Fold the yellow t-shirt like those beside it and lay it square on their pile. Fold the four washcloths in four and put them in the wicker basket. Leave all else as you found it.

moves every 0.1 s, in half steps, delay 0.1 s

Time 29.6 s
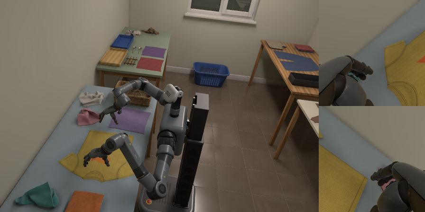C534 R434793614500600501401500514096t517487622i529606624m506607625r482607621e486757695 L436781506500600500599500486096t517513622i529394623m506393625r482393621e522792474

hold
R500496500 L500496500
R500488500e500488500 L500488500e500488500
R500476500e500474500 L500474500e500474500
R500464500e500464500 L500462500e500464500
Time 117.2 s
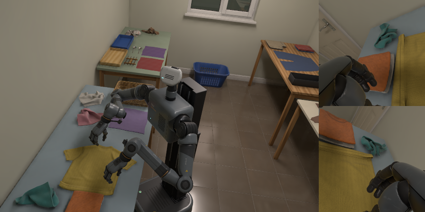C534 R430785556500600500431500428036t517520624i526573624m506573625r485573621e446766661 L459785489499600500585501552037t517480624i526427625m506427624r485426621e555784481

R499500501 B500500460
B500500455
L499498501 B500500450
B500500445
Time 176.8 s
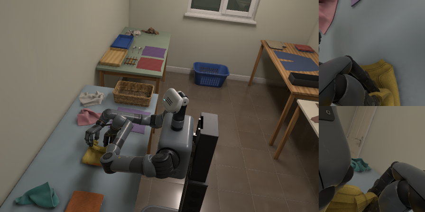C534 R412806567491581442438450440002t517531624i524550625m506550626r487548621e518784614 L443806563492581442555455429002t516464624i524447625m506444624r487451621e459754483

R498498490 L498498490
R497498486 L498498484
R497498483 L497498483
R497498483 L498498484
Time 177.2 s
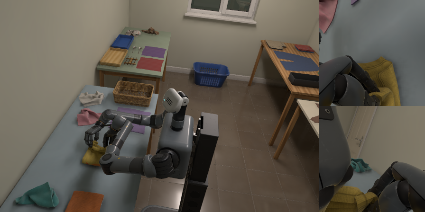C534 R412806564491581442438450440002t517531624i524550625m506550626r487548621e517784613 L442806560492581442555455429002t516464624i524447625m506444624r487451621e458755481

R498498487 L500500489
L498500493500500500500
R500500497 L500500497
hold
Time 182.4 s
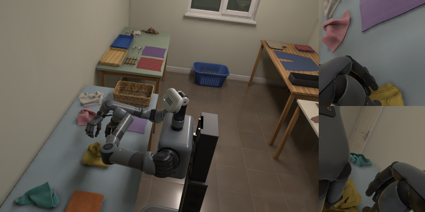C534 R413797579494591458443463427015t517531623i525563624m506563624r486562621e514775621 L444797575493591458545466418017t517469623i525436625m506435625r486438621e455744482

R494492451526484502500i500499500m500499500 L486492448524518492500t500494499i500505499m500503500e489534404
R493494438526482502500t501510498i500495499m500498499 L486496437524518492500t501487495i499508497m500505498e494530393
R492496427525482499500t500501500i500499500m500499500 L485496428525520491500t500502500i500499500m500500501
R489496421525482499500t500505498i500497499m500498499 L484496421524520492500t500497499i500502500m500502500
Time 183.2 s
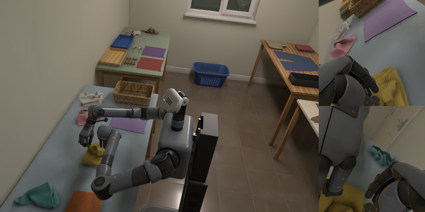C534 R410795551500600493464493407010t517534623i525560625m506560625r486560621e495768612 L438795547498600493517494402006t517463622i525441624m506440624r486439621e460754436

R496498444513492501500 L487500447510510495500
R498500468507494501500 L492500471506506497500
L498500490
R500500503
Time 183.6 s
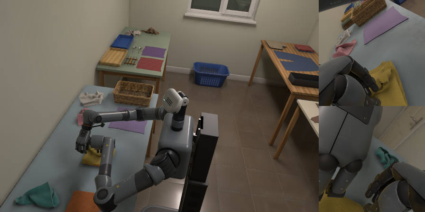C534 R409795541500600501469501405010t517534623i525561625m506560625r486560621e490766607 L436795537500600500511500401010t517467623i525440625m506440624r486439621e463753428

hold
hold
hold
hold
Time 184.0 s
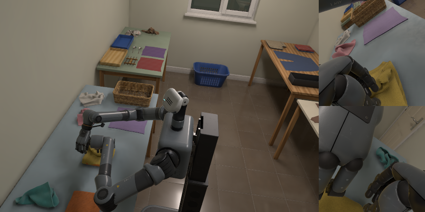C534 R409795542500600500469500405010t517534623i525561625m506560625r486560621e490766608 L436795538500600500511500401011t517467623i525440625m506440624r486439621e463753428

L500500500
hold
hold
hold
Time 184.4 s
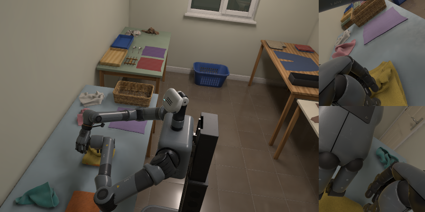C534 R409795542500600500469500405010t517534623i525561625m506560625r486560621e490766608 L436795538500600500511500401011t517467623i525440625m506440624r486439621e463753428

R493498507500504500500 L497500500500502500500
R485496516500508500500 L494502500501504499500
R479496525499512499500 L492502503503508500500
R477496528499514499500 L492504503500508500500
R474496533500516500500 L490506505500510500500
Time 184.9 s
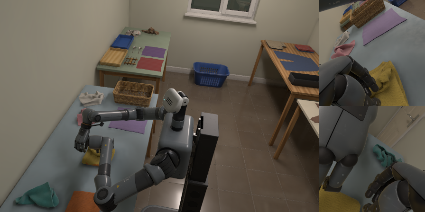C534 R406795545500600500463500407010t517534623i525561625m506560625r486560621e490765608 L435795538500600501507501400011t517467623i525440625m506440624r486439621e462753429

R474494539500516500500 L489510503501512501500
R476494543500518500500 L486512503504512501500
R477496544500520500500 L486516503508510500500e500502503
R479496549501520501500 L485520505513510498500
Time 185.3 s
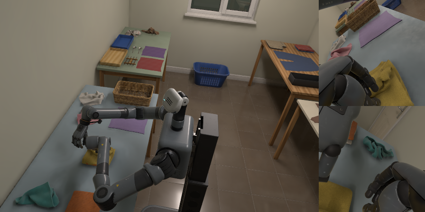C534 R401793554501600500451500413010t517534623i525561625m506560625r486560621e490764610 L432798539500600502499502400011t517467623i525440625m506440624r486439621e462754430

R479496554501522501500 L482524505516510498500
R483496553500520500500 L483530506517512500500
R486496553500520500500 L485532505517510500500
R489498547500520500500 L489534503516510498500
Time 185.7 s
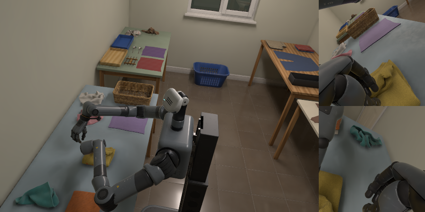C534 R396793565501600500439500421010t517534623i525561625m506560625r486560621e492763613 L429804540502599513491514401011t517467623i525440625m506439624r486439621e464758431

R491498541500518500500 L494536503513508498500
R494500536500516500500 L497536503508504500500
R497500530501514501500 L500534503
R499500521501510501500 L501532501
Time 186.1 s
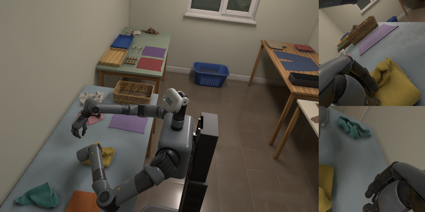C534 R394793574501600499429500430010t517534623i525561625m506560625r486560621e495763615 L427811541503598521486522403011t517467623i525440625m506439624r486439621e466763432

R499498516500508500500 L501526501
R500498508 L500516500
hold
hold
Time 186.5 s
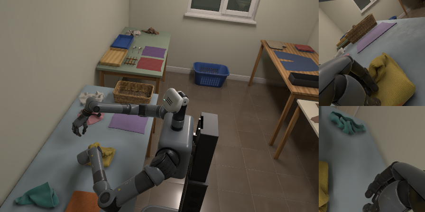C534 R394792577500600499425500433010t517534623i525561625m506560625r486560621e495763616 L428816541503598521486521403011t517467623i525440625m506440624r486439621e466765433

L501500501
hold
hold
Lt499500501
R500500500 L500500503
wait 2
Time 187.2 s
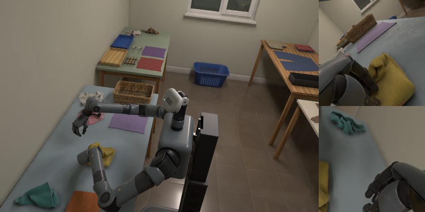C534 R394792577500600500425500433010t517534623i525561625m506560625r486560621e495763616 L428816542503598521486521403011t516467624i525440625m506440624r486439621e466765433

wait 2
Lt500500499
Lt501505499i500495500m500495500r500495500
L501498501503500500500t501513499i501490500m500490500r499491500
L502498504t501520499i501485500m500486500r499489500
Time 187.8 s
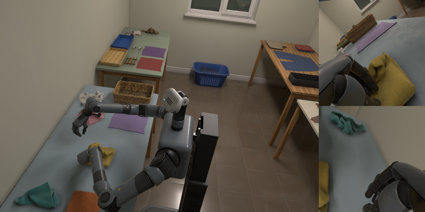C534 R394792577500600499426500433010t517534623i525561625m506560625r486560621e495763616 L428816542503598522486522403020t517471623i525435625m506435624r486435621e466765433

L502498504503500500500t500525498i502483500m500483500r499487500
L502498504506500500500t500528498i502483500m500484501r498483500
L502498504t500529496i502483500m500482500r499485501
L502498504504500498500t501524496i501487500m500486500r499484500
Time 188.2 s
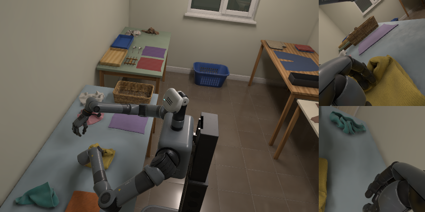C534 R394792577500600499425500433010t517534623i525561625m506560625r486560621e495763616 L428815543503597525486525404072t517502622i527413625m506414625r484416621e467766433

L499500504504500498500t501516497i501492500r499489500
L499500504506500500500t500507499
L502500504506500500500t500501501
R500500500 L502500504506500500500t499497501
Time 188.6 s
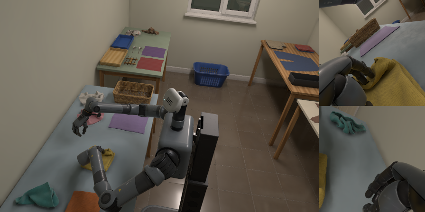C534 R394792577500600499425500433010t517534623i525561625m506560625r486560621e495763616 L428814544504596528486528405094t518516620i528405625m506405624r483405622e467766434

L502500504506500500500t499495502
L500500506506500497500t499491502
L500498506506500497500t500490502
L500500506506500500500t500492501
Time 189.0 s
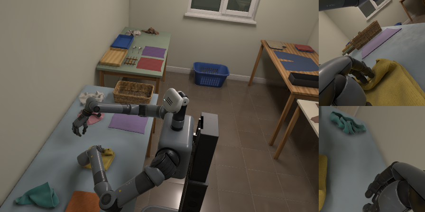C534 R394792577500600500426500433010t517534623i525561625m506560625r486560621e495763616 L428814545505595531487531406086t517508622i528405625m506405624r483405621e467767434

L500498506506500500500
L502498507507500498500t499497500
L502498504t499497501
L502498504506500500500
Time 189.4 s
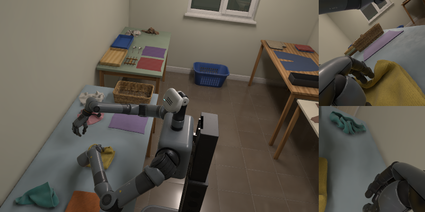C534 R394792577500600500426500433010t517534623i525561625m506560625r486560621e495763616 L428813547505594534487535407081t516503622i528405625m506405624r483405621e468769434

L500496506506500500500t500497501
L500496506506500500500t500497500
L502496504506500500500t501497500
L502496504504500498500
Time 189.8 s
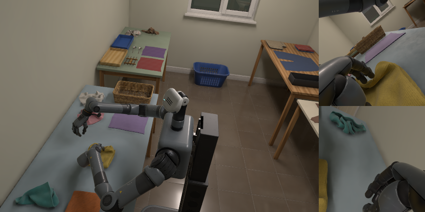C534 R394792577500600500425500433010t517534623i525561625m506560625r486560621e495763616 L429812548505592538487538409078t516500623i528405625m506405624r483405621e469770434

L500496506504500498500t501499501
L500496503504500498500
L501498501
hold
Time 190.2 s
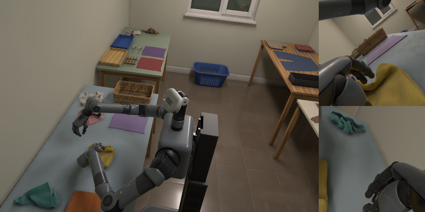C534 R394792577500600500425500433010t517534623i525561625m506560625r486560621e495763616 L429812548506591540487541410078t517499624i528405625m506405624r483405621e469770435

hold
Lt500501500
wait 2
Lt500501500
hold
L500500500499500501500
L500498497493500502500
L500496494487500502500
L500496494483500503500e482472499
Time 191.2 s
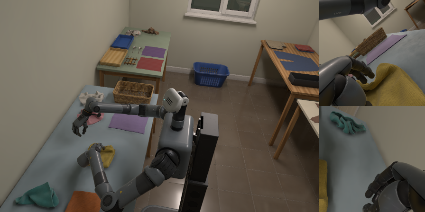C534 R394792577500600500426500433010t517534623i525561625m506560625r486560621e495763616 L429811548505593537487537408079t517501624i528405625m506405624r483405621e468768435

L500496494480500503500
L500496497477500503500
L500496500475500504500
L502498504473502505500
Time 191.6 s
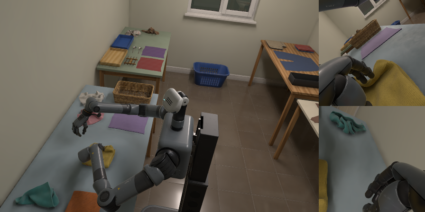C534 R394792577500600500426500433010t517534623i525561625m506560625r486560621e495763616 L428811547503597522486523404079t517501624i528405625m506405624r483405621e463762436

L503498508473502505500
L503500517472500504500
L503500523470500505500
L505500527473500505500
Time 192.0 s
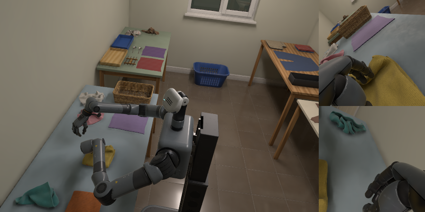C534 R394792577500600500426500433010t517534623i525561625m506560625r486560621e495763616 L429811548500600502485502401079t517501624i528405625m506405624r483405621e458757445

L505500530477500503500
L505502532484500502500
L507502534492500503500
L507502534494500503500
